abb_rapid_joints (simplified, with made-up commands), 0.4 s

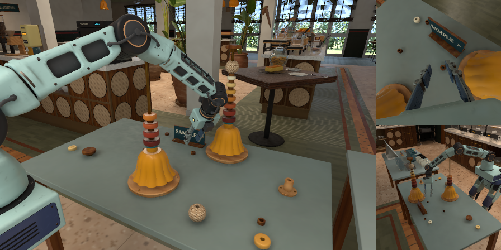R joints 9 66 -18 64 62 59 -110, 716 -70 85, 31 48 -82, 83 -55 -1, 44. Torso joints 330. Base. Camera -106 -493 524, 81 44 -38, 48 -88 0
MoveAbsJ [9.5,66.0,-17.8,64.2,62.3,58.7,-110.5], v10, fine, tool0;
g_MoveTo 44.3;
Set_torso [330.5];
Set_base [0.0,0.0,0.0];

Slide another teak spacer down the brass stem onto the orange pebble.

MoveAbsJ [9.8,69.4,-16.7,60.8,63.0,57.1,-110.2], v80, fine, tool0;
Set_base [0.0,0.1,0.0];
